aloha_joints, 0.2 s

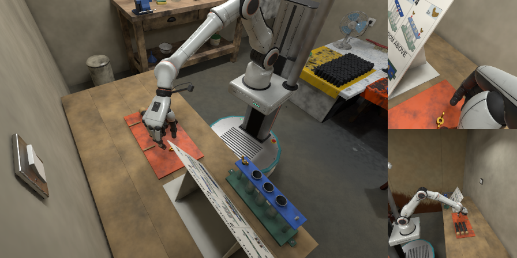R joints 10 32 92 38 42 -67, 740 25 72, -7 25 -97, 96 28 0, 31, tips 22 30 177, 21 103 178, 9 62 106, -14 57 94, -30 55 84. Torso joints 466. Base. Camera 1067 513 782, -47 -48 -74, -74 68 3
[0.166, 0.558, 1.602, 0.663, 0.739, -1.176, 0.23, 0.022, 0.030, 0.177, 0.021, 0.103, 0.178, 0.009, 0.062, 0.106, -0.014, 0.057, 0.094, -0.030, 0.055, 0.084, 0.466, 0.000, 0.000, 0.000]

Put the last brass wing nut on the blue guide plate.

[0.161, 0.571, 1.615, 0.695, 0.716, -1.198, 0.22, 0.022, 0.030, 0.177, 0.021, 0.102, 0.178, 0.009, 0.062, 0.105, -0.014, 0.057, 0.094, -0.030, 0.055, 0.084, 0.466, 0.000, 0.000, 0.000]
